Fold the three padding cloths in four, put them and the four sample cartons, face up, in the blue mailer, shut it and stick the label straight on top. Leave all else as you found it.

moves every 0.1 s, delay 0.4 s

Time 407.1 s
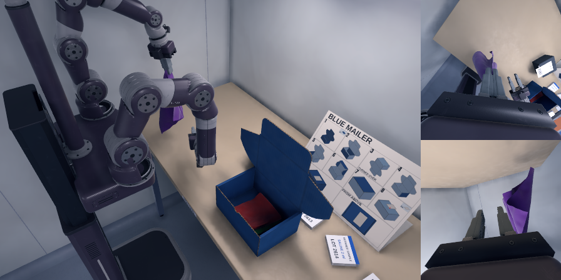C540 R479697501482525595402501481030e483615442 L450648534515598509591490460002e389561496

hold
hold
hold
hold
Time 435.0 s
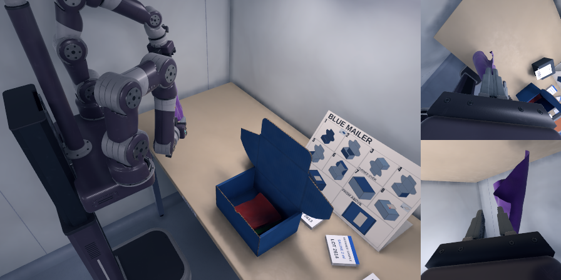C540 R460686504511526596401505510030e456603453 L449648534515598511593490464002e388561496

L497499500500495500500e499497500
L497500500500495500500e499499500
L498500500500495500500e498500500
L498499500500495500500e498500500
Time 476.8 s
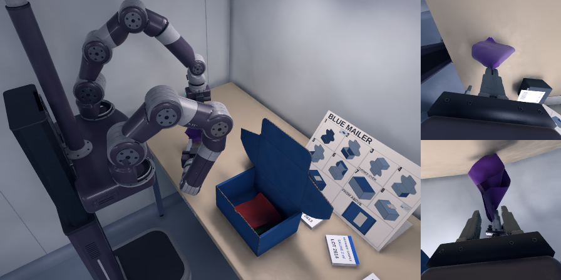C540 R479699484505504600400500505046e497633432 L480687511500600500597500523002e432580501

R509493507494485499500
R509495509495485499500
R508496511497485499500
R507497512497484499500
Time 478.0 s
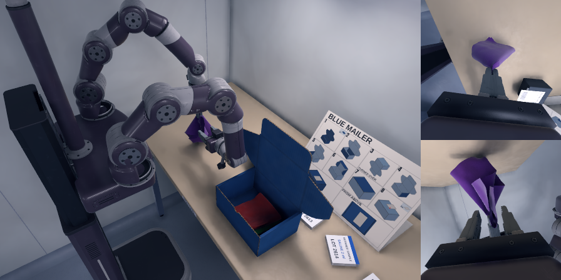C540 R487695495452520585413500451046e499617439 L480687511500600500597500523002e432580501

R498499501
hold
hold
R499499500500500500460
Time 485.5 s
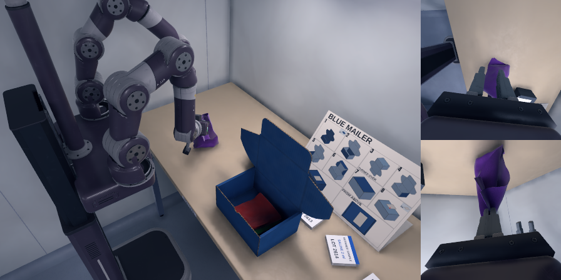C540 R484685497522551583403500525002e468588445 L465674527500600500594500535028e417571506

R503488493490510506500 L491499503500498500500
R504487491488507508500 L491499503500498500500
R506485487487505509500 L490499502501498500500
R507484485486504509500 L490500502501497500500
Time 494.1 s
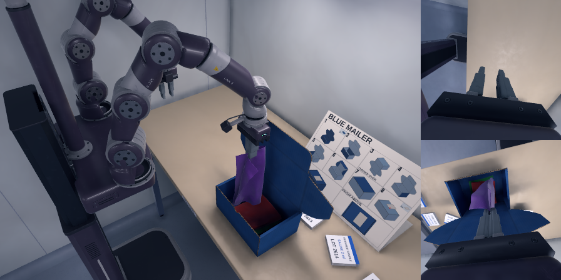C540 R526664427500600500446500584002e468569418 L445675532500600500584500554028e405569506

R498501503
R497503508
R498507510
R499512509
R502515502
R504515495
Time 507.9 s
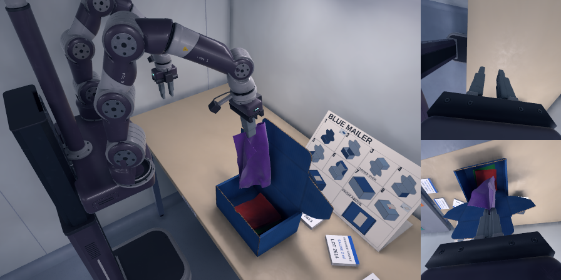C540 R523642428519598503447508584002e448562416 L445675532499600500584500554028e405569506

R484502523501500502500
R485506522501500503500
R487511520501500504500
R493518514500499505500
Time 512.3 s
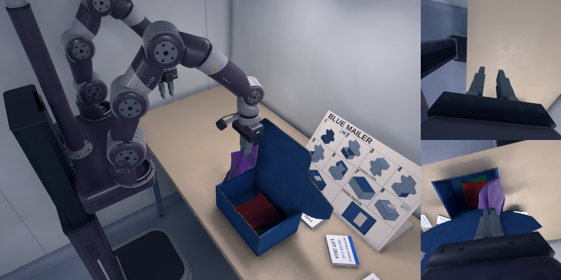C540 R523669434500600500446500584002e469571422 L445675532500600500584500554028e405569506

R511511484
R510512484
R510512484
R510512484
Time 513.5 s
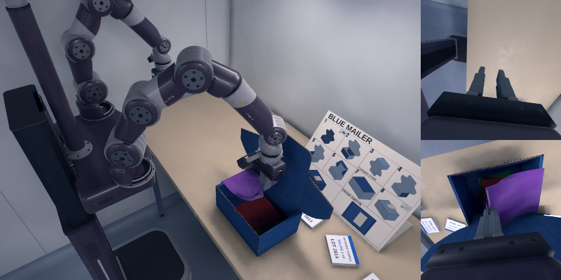C540 R538687412500600500446500584002e487583413 L445675532500600500584500554028e405569506

R505506491
R501502495
hold
hold
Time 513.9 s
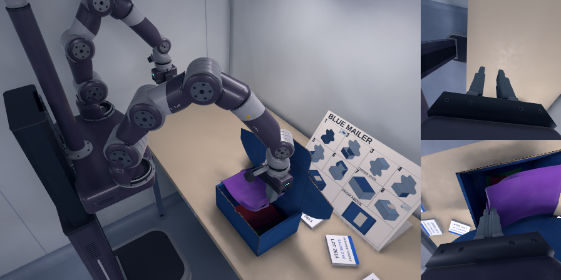C540 R542692406500600500446500584002e492588409 L445675532500600500584500554028e405569506

hold
R499499500
hold
hold
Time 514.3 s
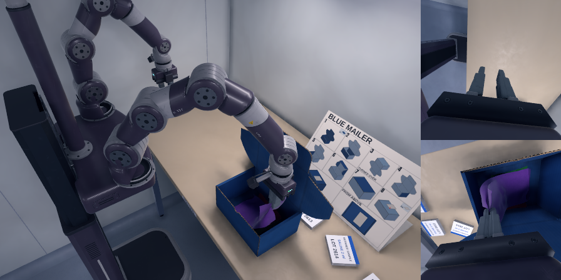C540 R544695402500600500446500584002e494590407 L445675532500600500584500554028e405569506

hold
hold
hold
R498499501
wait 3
R497502503499500500500
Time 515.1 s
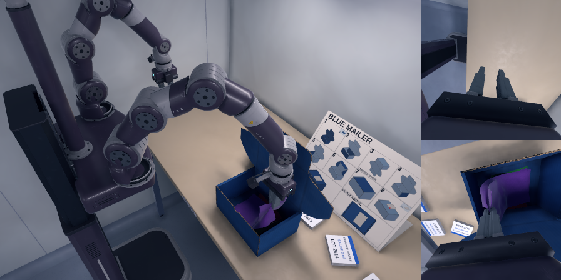C540 R544695402500600500446501584002e494590408 L445675532500600500584500554028e405569506

R495505505498499499500
R493509508496499497500
R492511511495499496500
R490511512493498495500
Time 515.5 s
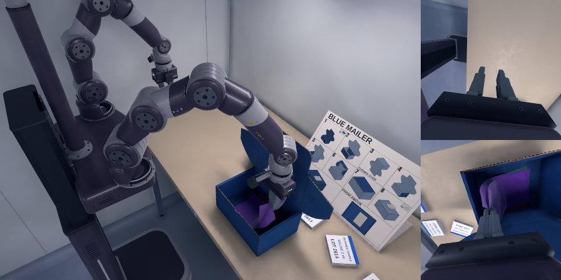C540 R544695403500600499446501584002e494590408 L445675532500600500584500554028e405569506

R490509512492499493500e499497517 Le500501500
R490508513491499493500
R490508513491498493500
R489509513491498493500
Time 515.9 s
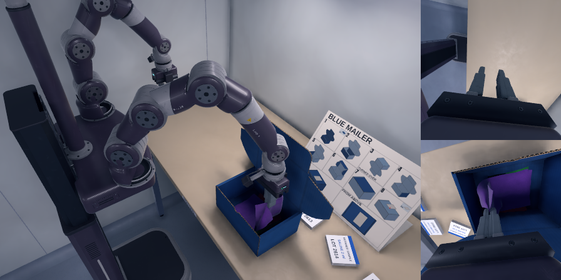C540 R541700407504600493445509583002e493590411 L445675532499600500584500554028e405569506

R490509513491499493500
R490509513493499494500
R490510512496499496500
R490512511497499497500
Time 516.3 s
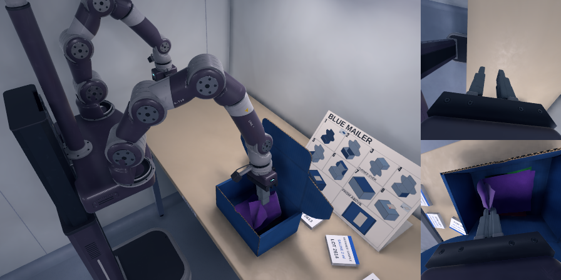C540 R537704412515597479444526579002e492590419 L445675532499600500584500554028e405569506

R491513510498499498500
R492510508498499498500
R494507506
R496503503
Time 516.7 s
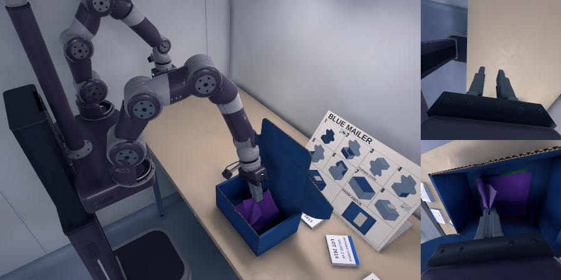C540 R534709418522593470445537575002e490594427 L445675532499600500584500554028e404569506

hold
hold
hold
hold
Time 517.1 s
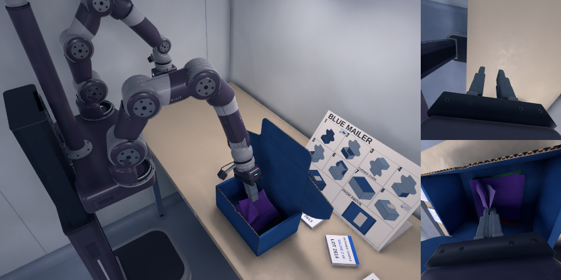C540 R531713422525592468445540573002e489598431 L445675532500600500584500554028e404569506

R498502502501500501500
R496506505503499503500
R494511507506499506500
R493514508509499508500
R493515507510499508500
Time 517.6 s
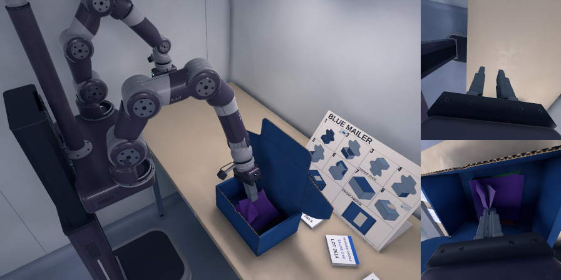C540 R531713422525592468445540574002e488598431 L445675532500600500584500554028e404569506

R494515506510500507500
R495513504508500506500
R497509502506500504500
R498504501504500502500
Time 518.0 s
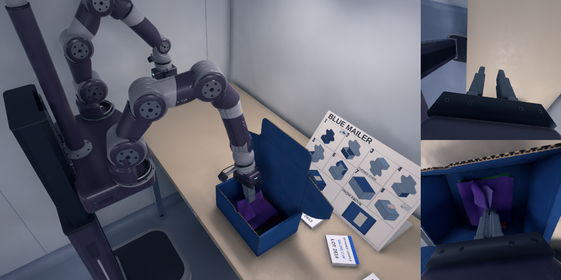C540 R529719425516596479441527576002e493600431 L445675532500600500584500554028e404569506

hold
hold
hold
R499499500500500500511
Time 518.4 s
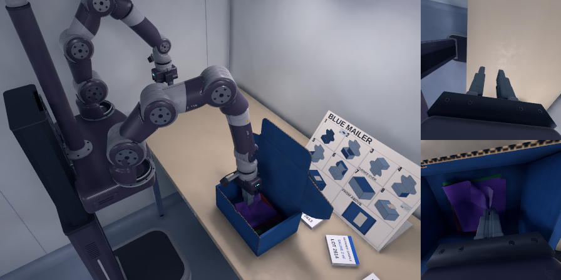C540 R527724427508599489439513578002e499602428 L445675532500600500584500554028e404569506

hold
hold
hold
hold
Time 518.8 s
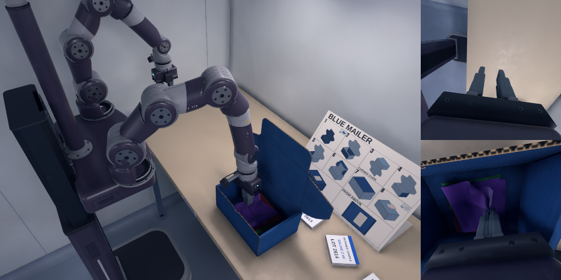C540 R527724427508599490439513578002e500602428 L445675532500600500584500554028e404569506

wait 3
R498495501
R497491502
R497486502
R498482502
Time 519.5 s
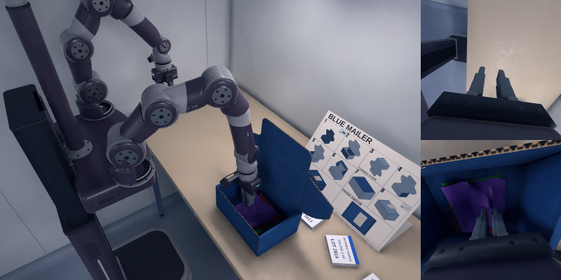C540 R527724427508599490439513578013e500602428 L445675532500600500584500554028e404569506

R498481501502500502500
R499481500504500504500
R499486500504500504500
R500490500503500502500
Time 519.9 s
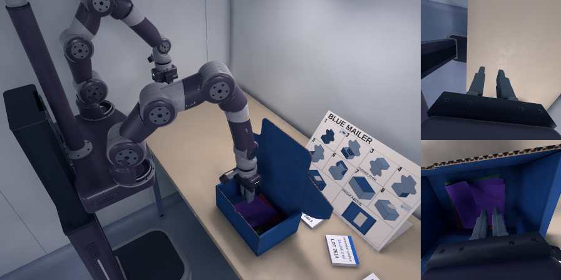C540 R527720428508599490439513578013e498599428 L445675532499600500584500554028e404569506

R499494499
hold
R499499500
hold
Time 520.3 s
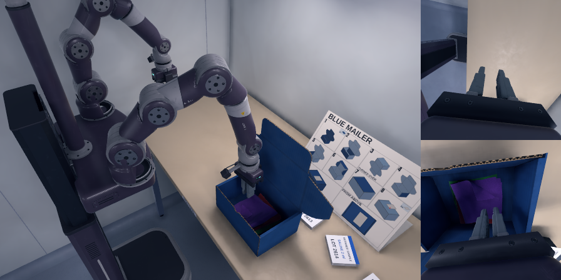C540 R527713428504600494439507579013e496593426 L445675532500600500584500554028e404569506

hold
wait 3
R500499499500503501487
R500499497499507501500
R500499495498511500500
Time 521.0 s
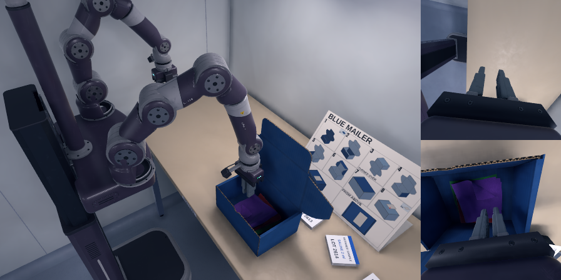C540 R527712428503600496439506579013e496592425 L445675532500600500584500554028e404569506

R500500494497514500500
R501500493497516501500
R501501493498516501500
R500501493498516501500
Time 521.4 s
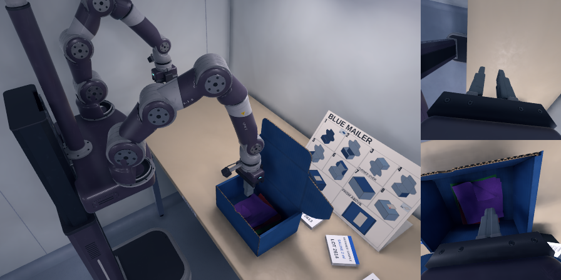C540 R527712427502600494445506583000e496592425 L445675532500600500584500554028e404569506

R500502493497516501500
R500502493497516501500
R500502493497516500500
R499502493497515500500
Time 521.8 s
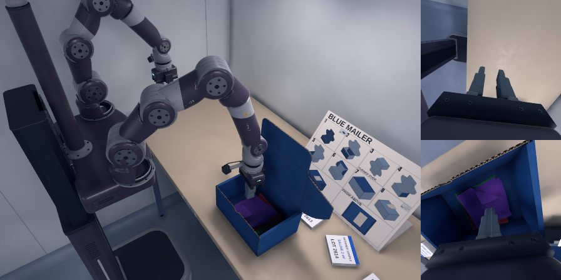C540 R528713424499600491466508594000e497594425 L445675532500600500584500554028e404569506

R499502493497515501500
R500502493498516501500
R500502493498516501500
R500502492496515501500
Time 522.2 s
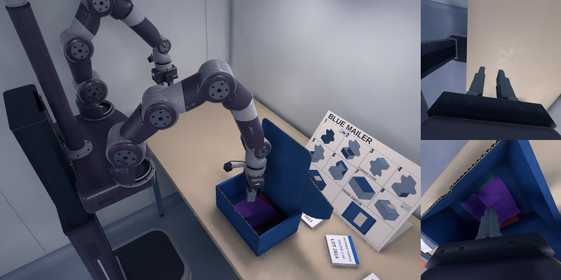C540 R528714421495599487490512599000e499596424 L445675532500600500584500554028e404569506

R499503492496515502500
R499503492496515502500
R499503491496515502500
R499504490496515502500
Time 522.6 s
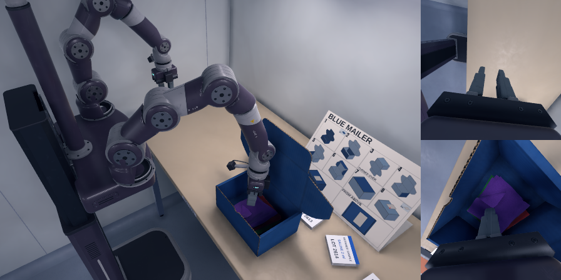C540 R528715419490599486511515598000e500598422 L445675532500600500584500554028e404569506

R499505491496515502500
R498506492496515502500
R498506493496515502500
R497506493496515502500
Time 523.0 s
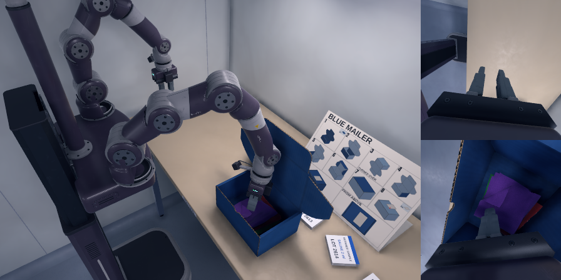C540 R528717415483597483533522592000e503602421 L445675532500600500584500554028e404569506

R496508494496515502500
R496512495496512502500
R496515496497508502500
R496513498498505501500
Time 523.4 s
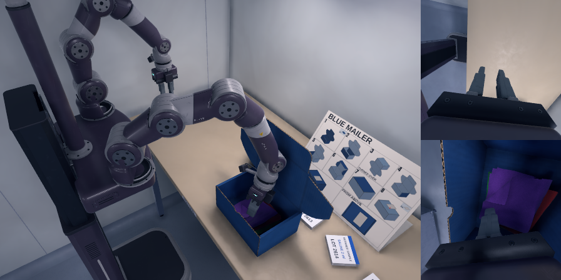C540 R528720411474595482555530578000e506606419 L445675532500600500584500554028e404569506

R496509499498503501500
R498504499
hold
hold
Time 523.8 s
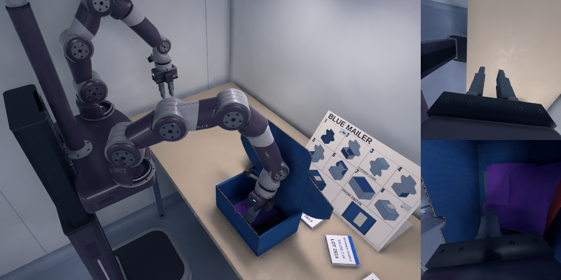C540 R526726409468593482566535567000e508613417 L445675532500600500584500554028e404569506

hold
R497499501
R496500503500501499500
R495500504
R494500505
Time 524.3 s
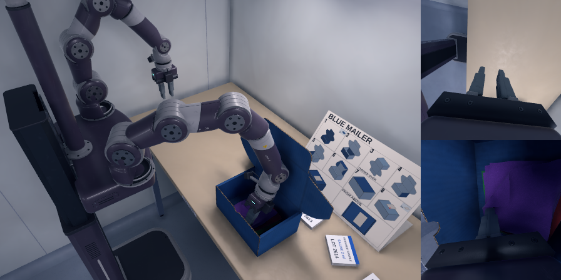C540 R526728408467593482567537565000e509616417 L445675532500600500584500554028e404569506

R494500506
R493499506
R493499506
R493499506
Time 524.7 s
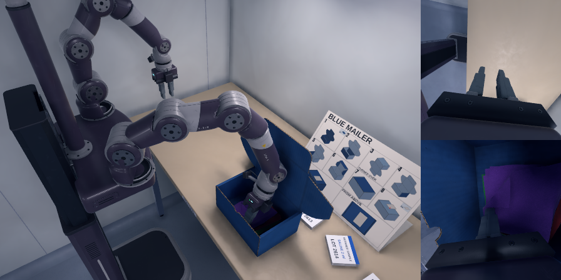C540 R525728409467593482567536564000e509615418 L445675532499600500584500554028e404569506

R493499505
R494499505
R494499506
R494499506
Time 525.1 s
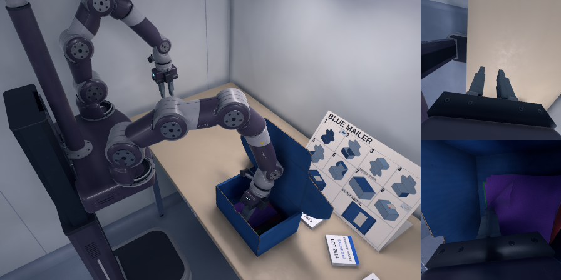C540 R522729412467593482567536564000e508614420 L445675532499600500584500554028e404569506

R494499505
R495499503
hold
hold
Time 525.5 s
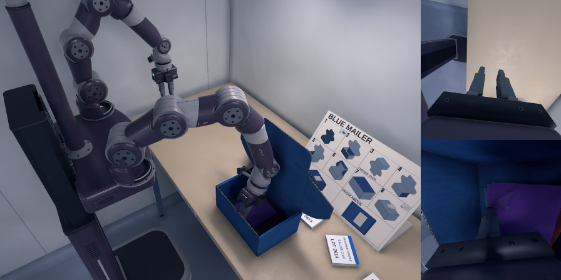C540 R520729415467593482567536564000e508614422 L445675532499600500584500554028e404569506

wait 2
R498498502
R497497504
R496497505
R495497506
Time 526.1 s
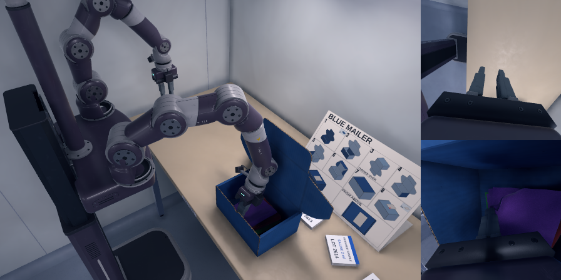C540 R519729416467593482567536564000e507613423 L445675532500600500584500554028e404569506

R493498507
R493498506
R493498505
R492498505
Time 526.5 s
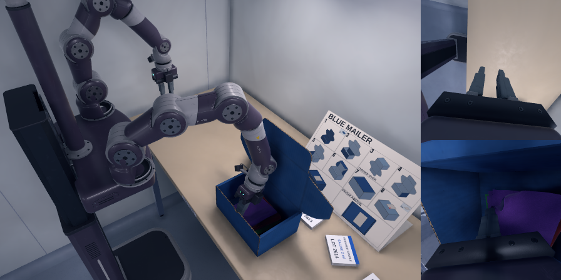C540 R518728418467593482567536564000e507612424 L445675532500600500584500554028e404569506

R491498505
R491498505
R493498504
R495498503
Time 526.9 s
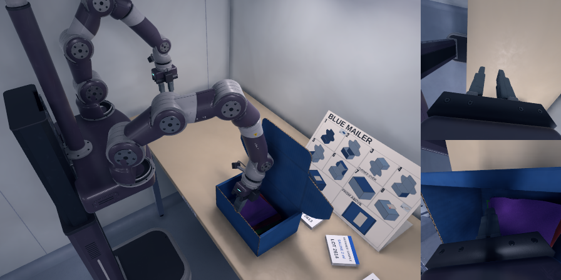C540 R515727421467593482567536564000e506611426 L445675532499600500584500554028e404569506

hold
hold
hold
hold
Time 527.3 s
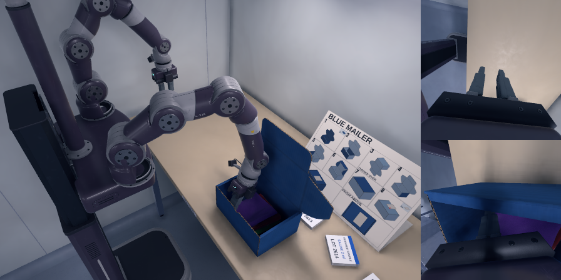C540 R512727423468593482567536564000e505610428 L445675532500600500584500554028e404569506

hold
R499499499
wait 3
R500493500502499499500
R501485500503497499500
R502478500504493498500
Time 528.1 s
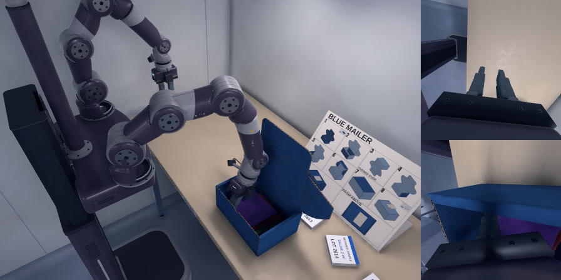C540 R512727423467593482567536564000e505610428 L445675532500600500584500554028e404569506

R502474500505490497500
R503475499505488497500
R504479498505486498500
R504483498505485499500
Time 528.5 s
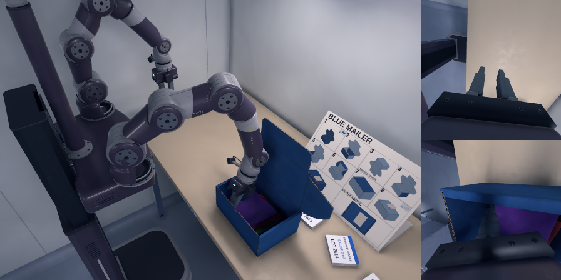C540 R512723423469594484565533568000e504607427 L445675532499600500584500554028e404569506

R505485498506485499500
R505485498506485498500
R504486497505485498500
R504487497505485498500
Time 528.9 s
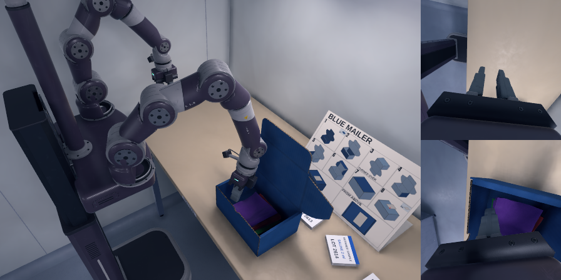C540 R514713422477596486552524582000e498596425 L445675532499600500584500554028e404569506

R505488497505485498500
R505488497505485498500
R505488497504485498500
R505489496503485498500
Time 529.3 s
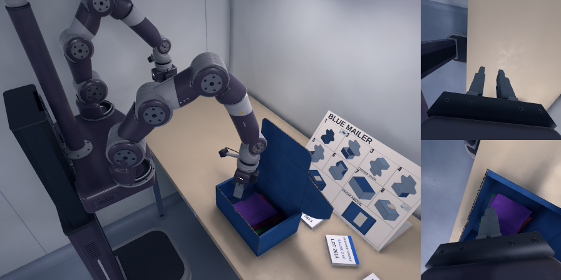C540 R517707421483598489531516594000e494590423 L445675532499600500584500554028e404569506

R505489495503485498500
R505489495503484498500
R505489495503484498500
R505490495503485498500
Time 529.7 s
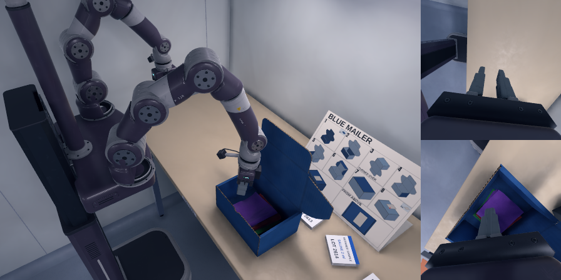C540 R519702420488599493509508599000e491586420 L445675532499600500584500554028e404569506

R505490494502485498500
R505491494502484498500
R505491494503484498500
R506491494503485497500
